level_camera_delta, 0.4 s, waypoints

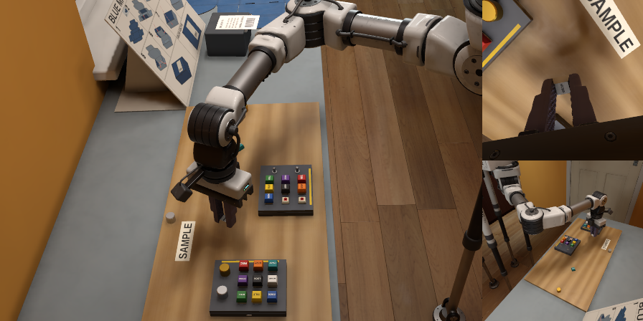R -105 817 740, -1 100 -1, -85 -1 53, 17. Base. Camera 885, -6 67 74, 100 9 0

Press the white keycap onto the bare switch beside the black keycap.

R597498557501453499483 B500500500
